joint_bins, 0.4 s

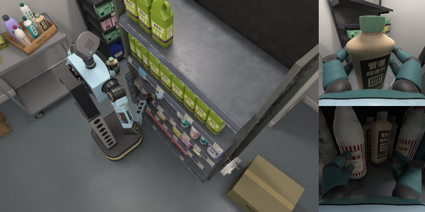R joints -15 36 -30 110 102 54 16, 485 -281 96, 96 -27 0, -27 -96 0, 88, tips 19 -52 131, 19 52 131, -19 53 131, -19 -52 131. L joints -41 10 -46 119 67 90 7, 264 198 136, 72 70 0, 70 -72 0, 79, tips 19 48 131, 19 -47 131, -19 -47 131, -19 47 131. Torso joints 731. Base. Camera -176 -1018 1655, 28 39 -88, 77 -63 -3

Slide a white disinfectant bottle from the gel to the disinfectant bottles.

141 101 141 110 133 158 111 203 128 128 128 128 128 128 128 128 128 128 128 128 128 128 128 128 128 128 128 146 128 128 128 128 128 129 128 127 129 128 128 128 128 128 128 128
